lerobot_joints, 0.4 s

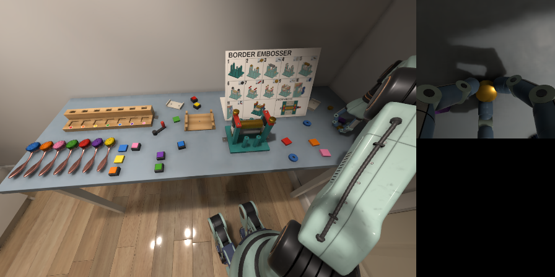R joints 65 39 65 13 71 -144, 276 -552 19, 0 0 -100, 26 97 0, 19, tips 0 -17 146, 16 9 146, -15 9 147. Torso joints 72. Base. Camera 77 185 507, 57 -20 -80, -34 -94 0
{"j1.pos": 65.1, "j2.pos": 38.9, "j3.pos": 64.7, "j4.pos": 12.7, "j5.pos": 71.4, "j6.pos": -143.6, "grip.pos": 14, "thumb_x.pos": 0.0, "thumb_y.pos": -17.0, "thumb_z.pos": 146.1, "index_x.pos": 16.3, "index_y.pos": 9.5, "index_z.pos": 146.2, "middle_x.pos": -15.0, "middle_y.pos": 8.6, "middle_z.pos": 146.5, "t1.pos": 71.6, "forward.pos": 0.0, "left.pos": 0.0, "turn_left.pos": 0.0}

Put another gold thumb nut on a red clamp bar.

{"j1.pos": 65.3, "j2.pos": 38.3, "j3.pos": 63.5, "j4.pos": 12.6, "j5.pos": 73.2, "j6.pos": -143.5, "grip.pos": 3, "thumb_x.pos": 0.0, "thumb_y.pos": -4.4, "thumb_z.pos": 140.6, "index_x.pos": -0.5, "index_y.pos": 0.6, "index_z.pos": 137.8, "middle_x.pos": 1.2, "middle_y.pos": -1.0, "middle_z.pos": 137.1, "t1.pos": 71.6, "forward.pos": 0.1, "left.pos": 0.2, "turn_left.pos": 0.0}
